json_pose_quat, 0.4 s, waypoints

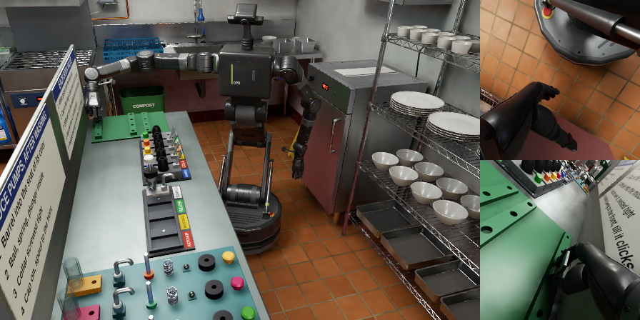R 336 -724 948, 3 -6 -100, 89 45 0, 14, tips 15 33 124, 23 62 125, 6 62 125, -10 41 62, -21 39 56. L -223 320 429, -73 0 -68, -68 0 73, 96, tips 15 12 123, 21 -106 124, 4 -106 125, -13 -107 122, -28 -104 102. Base. Camera 1915 258 1705, -86 -13 -50, -16 99 2
{"right": {"position": [0.336, -0.724, 0.948], "rotation": [0.027, 0.524, 0.851, -0.016], "gripper": 0.014, "thumb": [0.015, 0.033, 0.124], "index": [0.023, 0.062, 0.125], "middle": [0.006, 0.062, 0.125], "ring": [-0.010, 0.041, 0.062], "little": [-0.021, 0.039, 0.056]}, "left": {"position": [-0.223, 0.320, 0.429], "rotation": [0.281, 0.648, -0.649, -0.282], "gripper": 0.096, "thumb": [0.015, 0.012, 0.123], "index": [0.021, -0.106, 0.124], "middle": [0.004, -0.106, 0.125], "ring": [-0.013, -0.107, 0.122], "little": [-0.028, -0.104, 0.102]}, "base": [0.000, 0.000, 0.000]}

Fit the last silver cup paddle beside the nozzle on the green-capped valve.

{"right": {"position": [0.338, -0.716, 0.981], "gripper": 0.000, "thumb": [0.018, 0.060, 0.113], "index": [0.022, 0.049, 0.120], "middle": [0.006, 0.050, 0.120], "ring": [-0.010, 0.041, 0.058], "little": [-0.020, 0.039, 0.053]}, "left": {"position": [-0.223, 0.321, 0.428]}}
